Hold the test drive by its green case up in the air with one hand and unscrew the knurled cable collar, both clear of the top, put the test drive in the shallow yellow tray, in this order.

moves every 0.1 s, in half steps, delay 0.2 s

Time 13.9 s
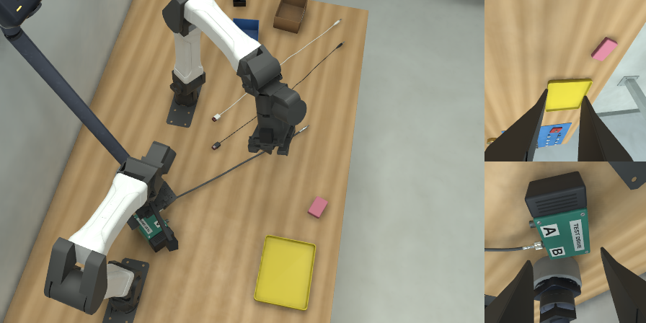C560 R459813391479594527424501436075 L537795423518588456595473483038

R488492504500504507500
R490506513509502505500
R493524519519502504500
R494542522522502502500
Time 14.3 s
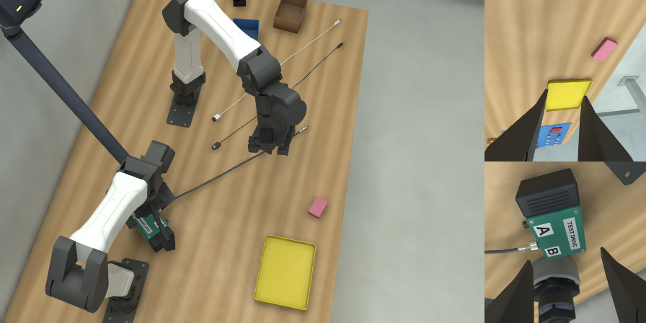C560 R457813391478594526422499437075 L537795423518588456595473483038

R495558520522502502500
R496560519515502502500
R498558520510502503500
R498548515
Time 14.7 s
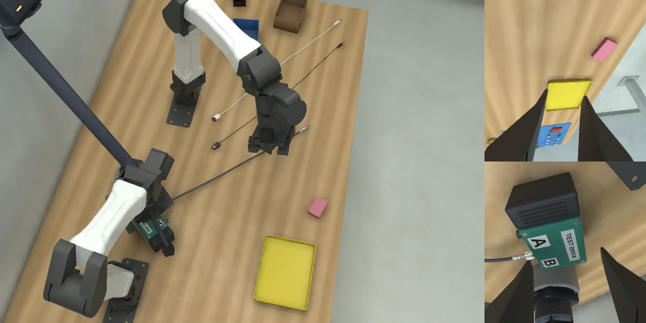C560 R456819391477593530422501437075 L537795423518588456595473483038

R497538510502502504500
hold
R498516508
hold
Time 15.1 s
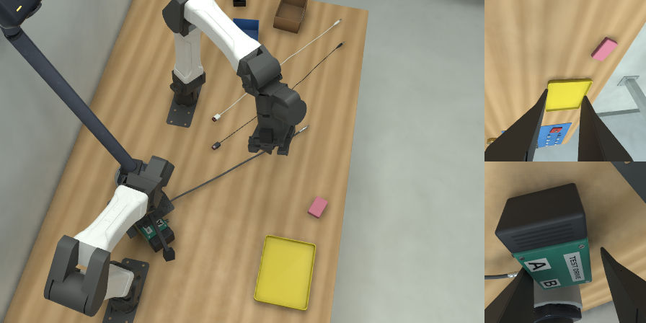C560 R456826392477592531422502437075 L537795423518588456595473483038

hold
hold
R496512500500502504470
hold
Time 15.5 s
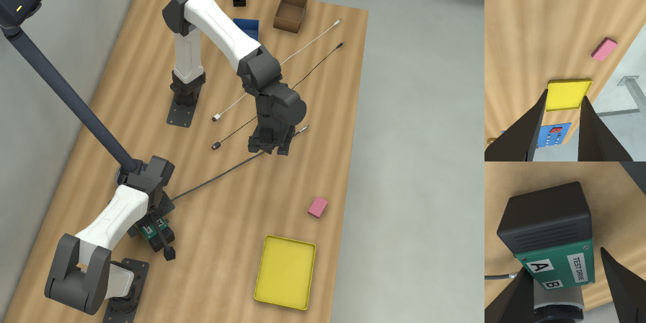C560 R457826393477592532422503437075 L537795423518588456595473483038

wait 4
R499486495500496504500 L492492486495510497500
R504462493501492503500 L483484474490522489500
R512432491503488499500 L471478459487538483500
R524402496508486495500 L454472444484552476500
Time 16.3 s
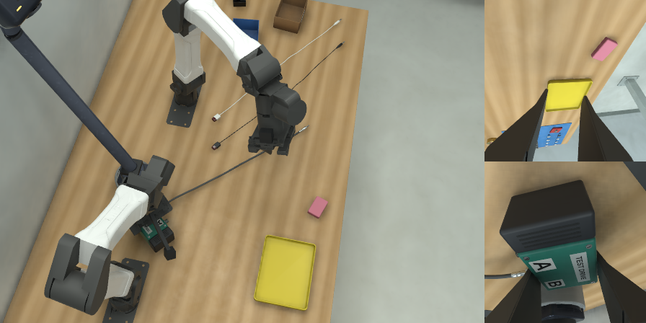C560 R457826393477592533422503437060 L537795423517588456595473482038

R545386511523480486500 L433464432481566473500
R567388517537476473500 L421458425480574467500
R594410514547470456500 L410456425477580465500
R614430512551466438500 L403456428476582462500
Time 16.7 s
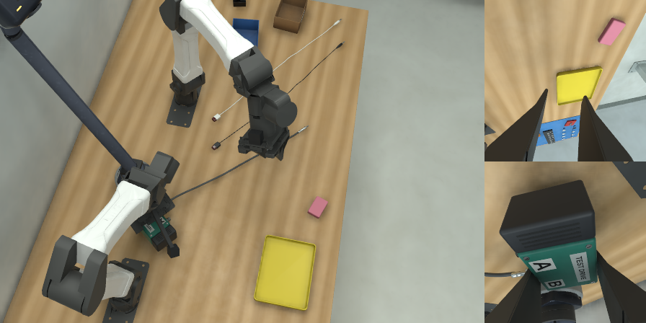C560 R460818392478592532424504435060 L532793418515586451588466468038

R625434505550464425500 L399456435474582461500
R629434498544464415500 L395454437473582460500
R625430491536468409500 L392452442471582459500
R618422487528472407500 L389450448469580458500
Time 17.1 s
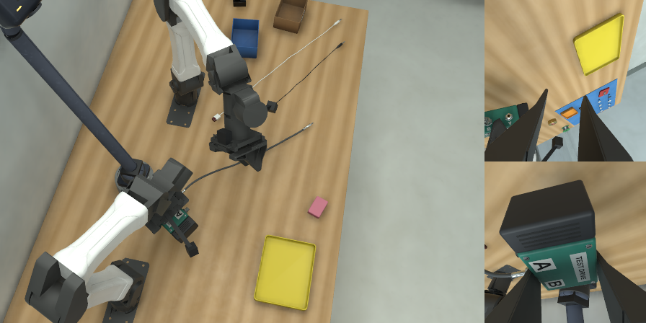C560 R474808391493588548432531433060 L519789409507580440566451443038

R603420487523476411500 L390452450467580457500
R589424488515482420500 L394456451464576455500
R572434492511488434500 L411470449462572454500
R558442500510492448500 L431490447463566452500
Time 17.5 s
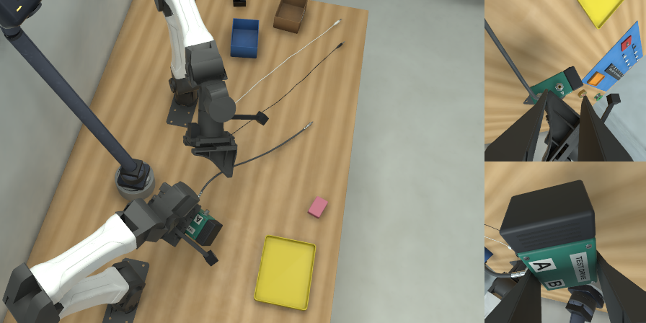C560 R487803385516581557452557433060 L503783402497572431532435431038

R547450507 L454510449466556452500
L469524454469548454500
R536454514 L476526462473540460500
L482522471477534468500
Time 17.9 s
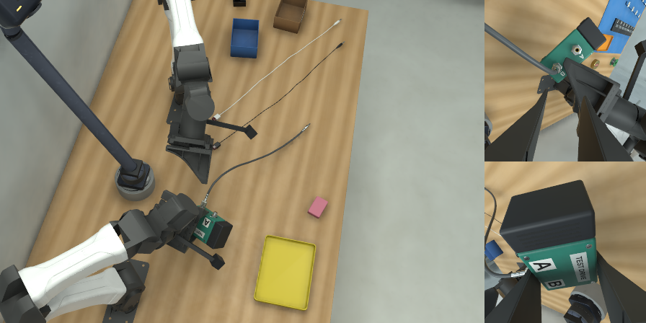C560 R493800381528576558464564432060 L492784397488565425498424435038

L483514478481526477500
L484508484
L486504489489514491500
hold
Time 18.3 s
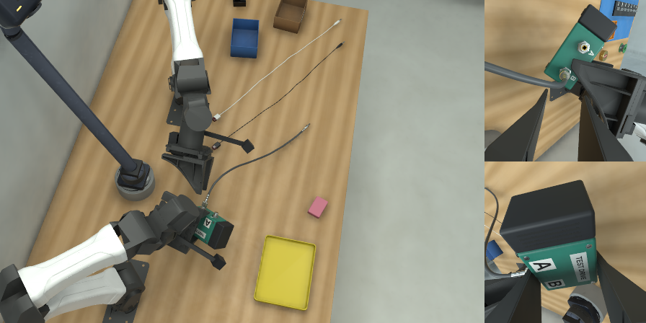C560 R493800381529576558466565432060 L490790394486562423477422441038

L488498493
hold
L491502495496504500490
L511508490495494501500
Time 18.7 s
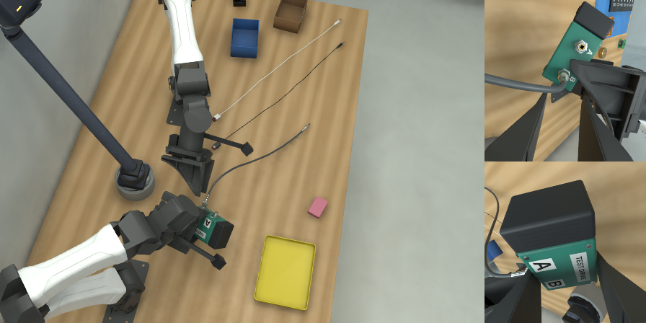C560 R493800381529576558466565432060 L490791393486561422473422444038

L528516484493484503500
L533526476493482503500
L532534470
L522534471
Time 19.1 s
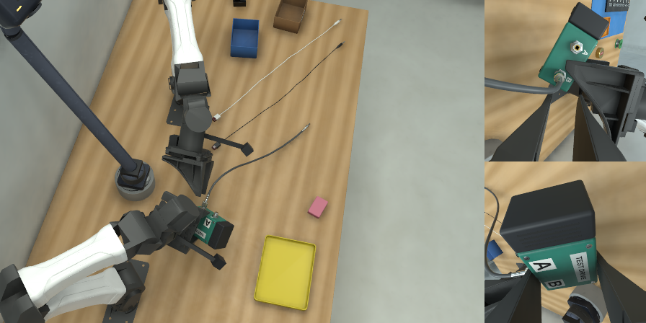C560 R493800381529576558466565432060 L491790392487559420473421446028

L513526475499492502500
L509516482
L507510488497494501480
hold
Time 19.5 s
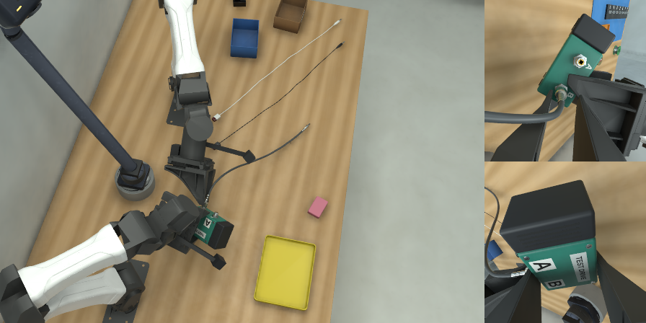C560 R493800381529576558466565432060 L493794388489558419476420445028

L506504494
hold
L504502493499494502500
L503508502509484517500
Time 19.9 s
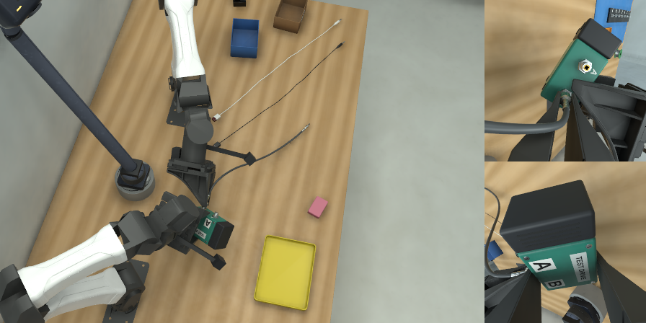C560 R493800381529576558466565432060 L493795388490559420477420444012

L500518512521468536490
L498522520533448557500
L495524525544432578500
L488522528552420596500
L480520530557414611500
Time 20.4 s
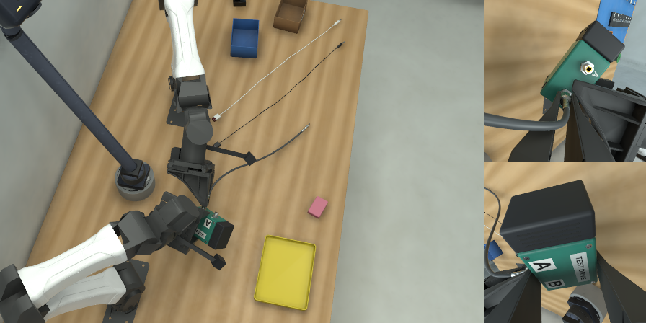C560 R493800381529576558466565432060 L493796388490561421488421440012

L474518528560410618500
L472514527560408622500
L467508524560408625500
L464504521560406625500
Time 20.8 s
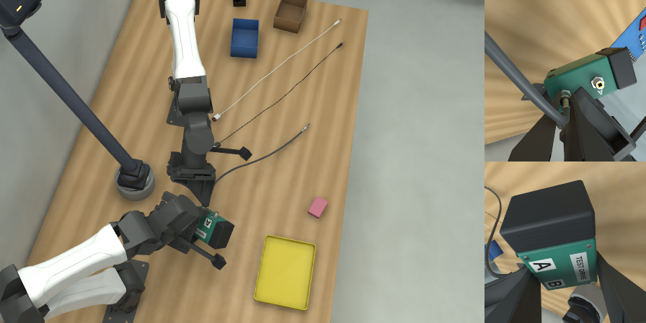C560 R493800381529576558466565432060 L493796388488571430541439432012

L464498518559406624500
L464494513559408624500
L467488508557408623500
L468484502556408624500
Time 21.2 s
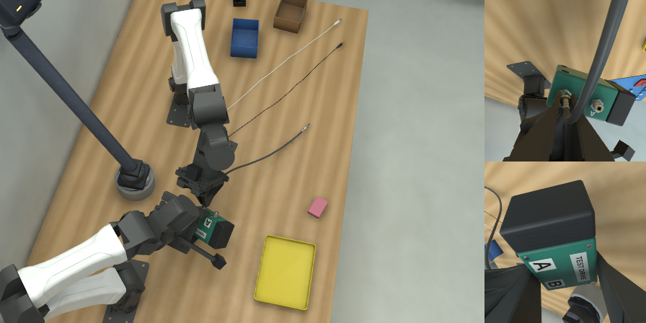C560 R493800381529576558466565432060 L493796388478577440586487451012

L471482501556408624500
L473482498556408624500
L481484489553408622500
L489482479546410621500
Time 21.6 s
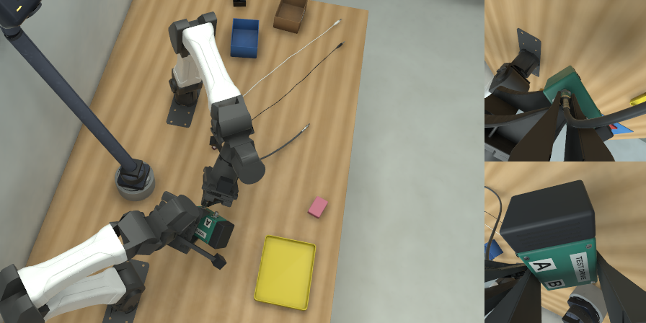C560 R493800381529576558467565432060 L493796388463575445591540494012

L493466477540410620500
R528460515 L494452478535412617500
L497450477533414616500
L500450481532416610500
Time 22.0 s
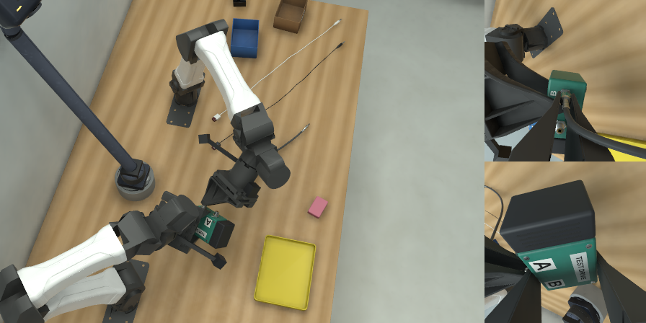C560 R494799381530576559467566432060 L493796388452566442554574540012

L501454487529424596500
L498458492524436584500
L498464496518454564500
L496470500510468546500
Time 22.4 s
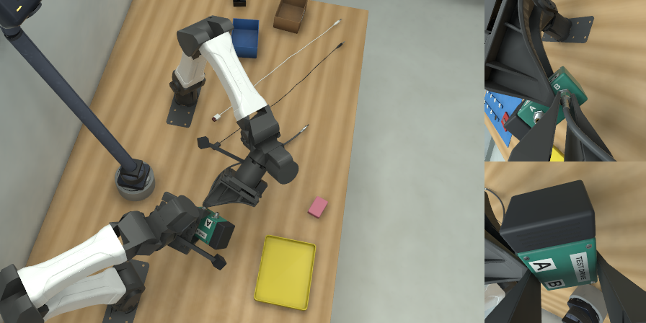C560 R494800381530576558467565432060 L493796388448553433493575566012

L495472501
hold
hold
hold
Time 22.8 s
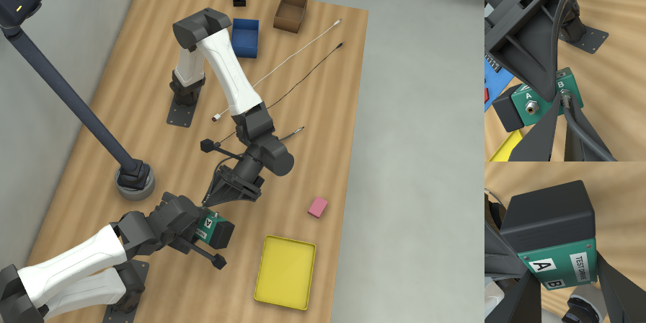C560 R494800381530576558467565432060 L493796388450548428462562569012

hold
hold
hold
hold
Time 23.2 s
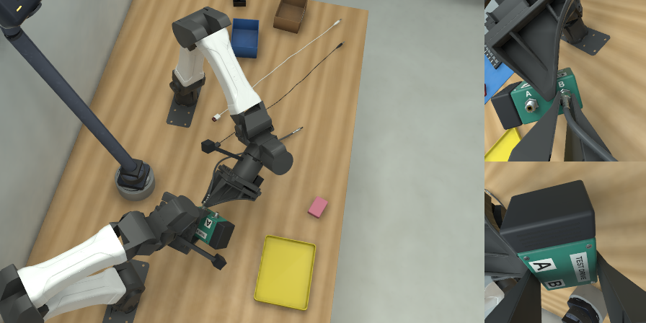C560 R494800381530576558467565432060 L493796388450548428459560569012

hold
L494478506488504497500
L494488510485510491520
L495504513489516484500
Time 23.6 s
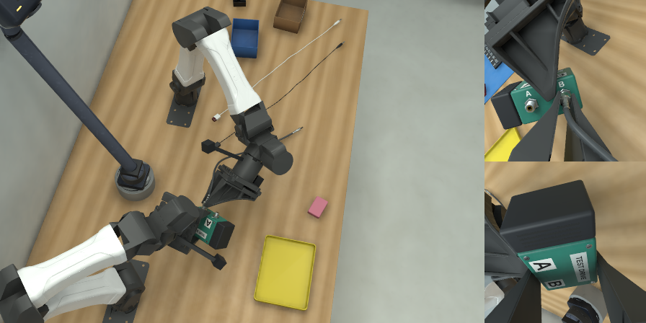C560 R494800381530576558467565432060 L493796388450548428458560569012

L494518517492526474500
L493526519491542457500
L494530517486556438500
L499532518476574416500
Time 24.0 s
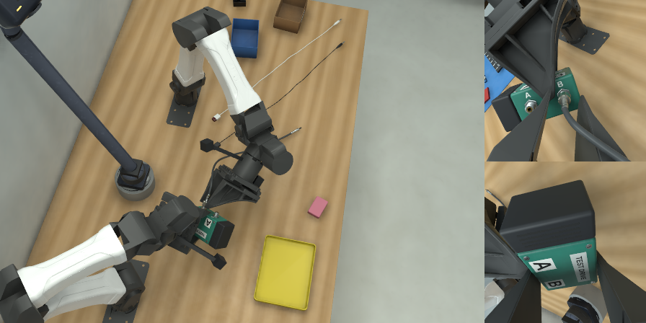C560 R494800381529576558467565432060 L492796389449548428464564568032

L501532522466590398500
L504528521459604385500
L509522517455610377500
L516506516451612368500
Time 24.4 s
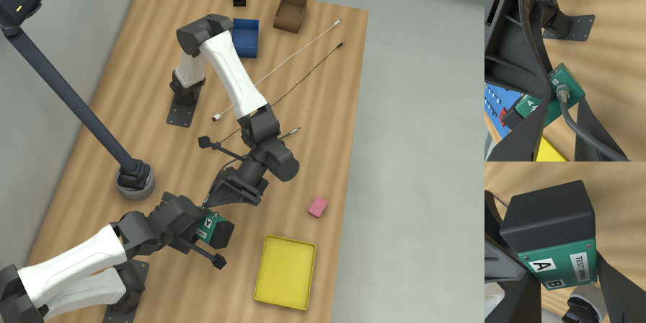C560 R494800381529576558467565432060 L493797389448556435504577563032

L520492514447610363500
L526492504444610359500
L532488493439610356500
L534474486436608354500
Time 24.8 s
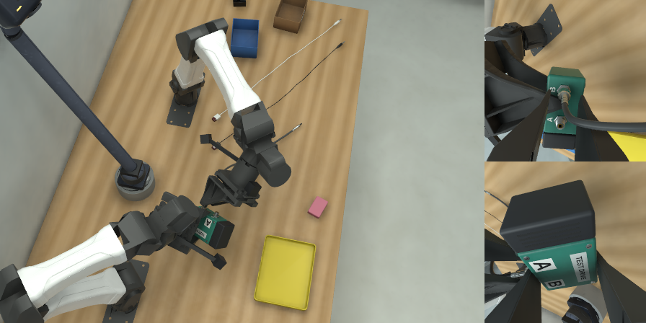C560 R494800381529576558467565432060 L493796388455569443570567525032

L536468479433608355500
L532472477436606354500
L529472471437604355500
L524466468437604355500
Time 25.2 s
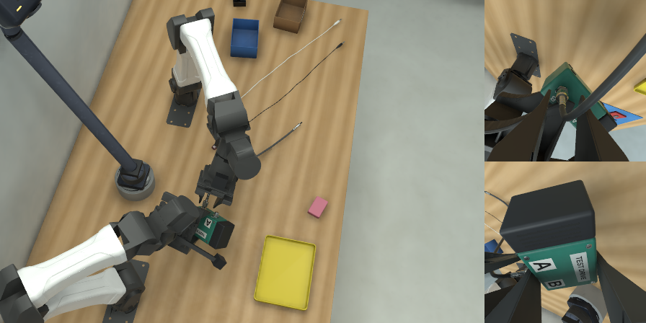C560 R494800381529576558467565432060 L493795388471576441595514471032

L517460468435604356500
L510456471434602360500
L504456477436598366500
L498458480441588385500
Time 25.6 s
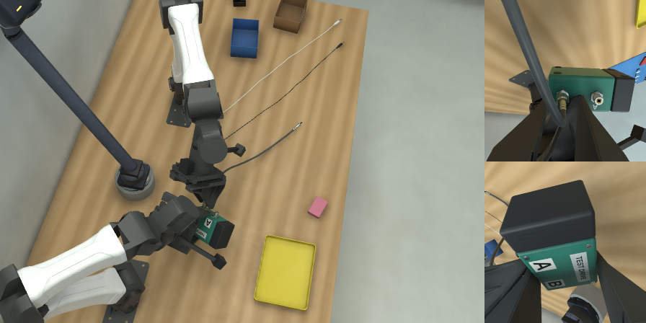C560 R494800381529576558467565432060 L493796388485573434560453435032

L491464483447578405500
L489470487458560430500
L492476490469544451500
hold
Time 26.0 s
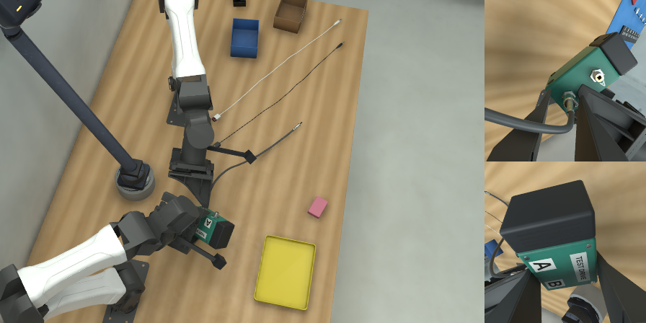C560 R494800381529576558467565432060 L493796389489564424499423436032

L497476493
hold
hold
L504478500490502497500
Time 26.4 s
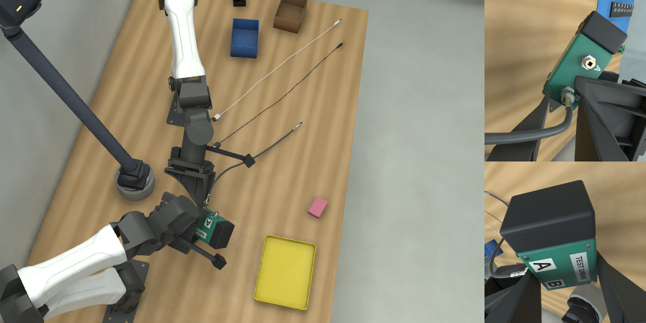C560 R494800381529576558467565432060 L492796388488559420474421445032

L510476503493498500500
L516474505495494501500
L517472506496492502500
hold
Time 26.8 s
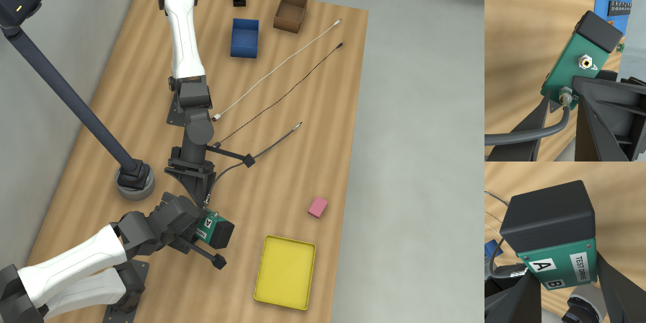C560 R494800381529576558467565432060 L492795388488559420473420446032

L511476504496494502477
hold
hold
hold
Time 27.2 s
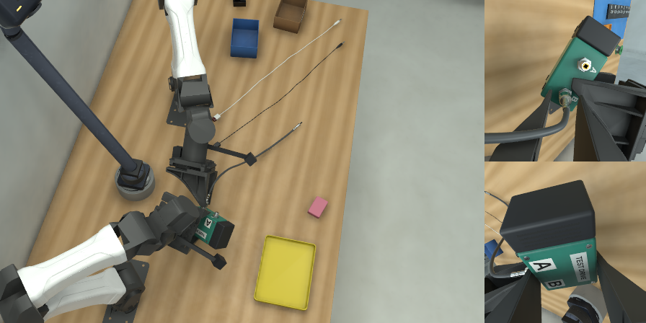C560 R494800381529576558467565432060 L493795388489559420474420445018

hold
hold
L510474503496496502490
hold
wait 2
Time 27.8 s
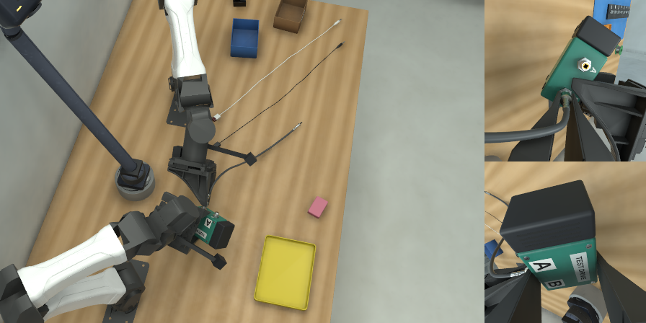C560 R494800381529576558467565432060 L493795388489559420474420445012

L510478503498492503500
L511492509509480517500
L510508515521462536500
L507516523532442559500
L502524527543424580500
L494526529552410604500
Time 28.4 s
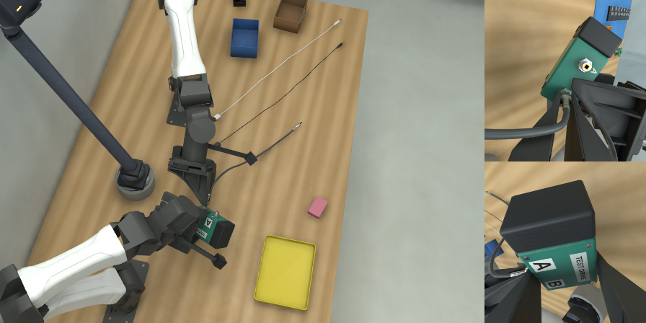C560 R494799381530575559468566432060 L494795389489559420479420444012

L483524532561400623500
L478520533565394632500
L472516532568390639500
L469512528567390641500
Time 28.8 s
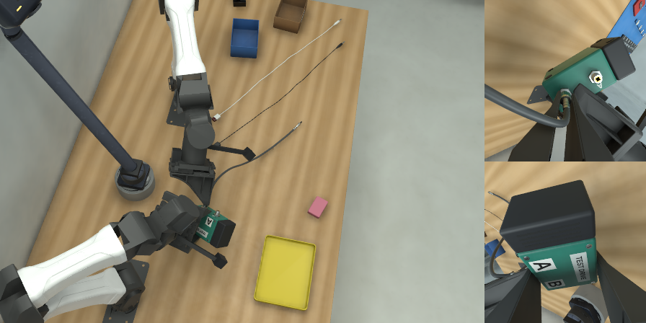C560 R494799381530575559468566432060 L494795389489568427527432432012

L468506525568390643500
L467502520566390642500
L468496514566392642500
L471492510566394642500
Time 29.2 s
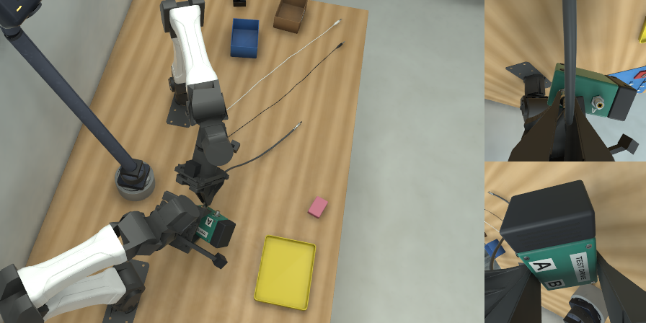C560 R494799381530575559468566432060 L494795388479575438584482449012

L474488505565394644500
L480490498561396644500
L486490489556396643500
L491476488550400642500
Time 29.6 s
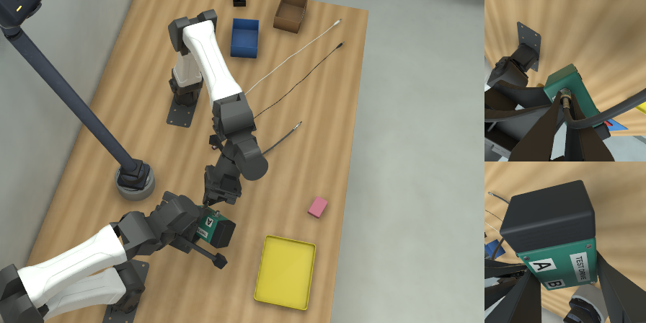C560 R494799381530575559468566432060 L494796388464573442590544498012

L493460489543402638500
L496458491538408630500
L497460493536416619500
L498460499529428599500
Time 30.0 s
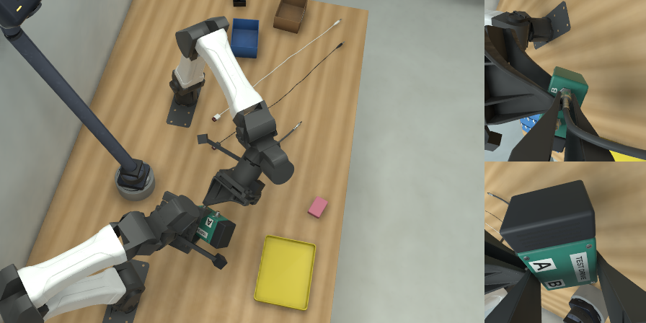C560 R494799381530575559468566432060 L494796388452562438539579548012

L498466503523442582500
L496470507515460560500
L494478510507478539520
L493496515503500511500
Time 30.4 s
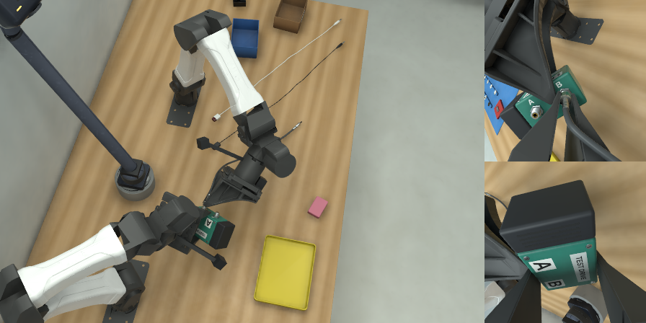C560 R494800381530576558467565432060 L493796388451551429478572566012

L494514517499520486500
L492522521491540460500
L494526522484558437500
L499530521474576415500
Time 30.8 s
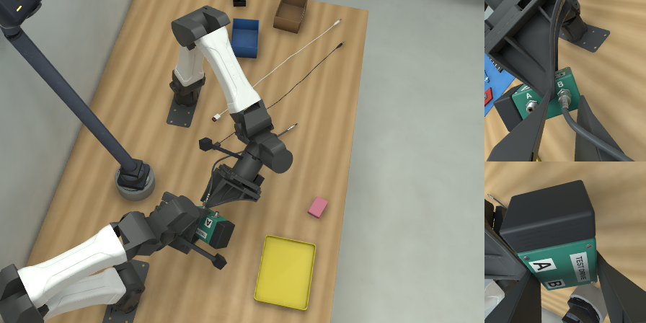C560 R494800381529576559467566432060 L493796389451548428466566567032

L502532524468590397500
L503528523462602384500
L509522520457610374500
L515506518452612366500
